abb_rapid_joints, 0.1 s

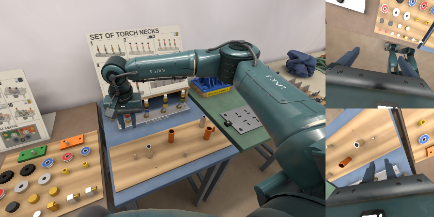R joints 93 23 -96 91 -87 85 85, 475 -65 935, 0 0 -100, 29 96 0, 28. L joints 5 107 11 124 113 -94 36, 314 364 1067, 0 0 -100, 0 -100 0, 110. Torso joints 379. Base. Head -24 41. Camera 106 -34 1315, 69 -31 -65, -41 -91 0
T_ROB_R: MoveAbsJ [93.3,23.3,-96.3,91.0,-87.1,85.1,84.6], vmax, fine, tool0;
T_ROB_R: g_MoveTo 27.7;
T_ROB_L: MoveAbsJ [4.9,106.7,11.5,124.3,113.1,-93.7,36.0], vmax, fine, tool0;
T_ROB_L: g_MoveTo 110.0;
Set_torso [378.5];
Set_base [0.0,0.0,0.0];
Set_head [-24.0,40.9];

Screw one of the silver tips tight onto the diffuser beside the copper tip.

T_ROB_R: MoveAbsJ [91.9,24.2,-98.8,96.4,-89.2,81.9,61.7], vmax, fine, tool0;
T_ROB_L: MoveAbsJ [4.9,106.8,11.6,124.2,113.2,-93.7,36.0], vmax, fine, tool0;
Set_base [-0.1,-0.1,0.0];
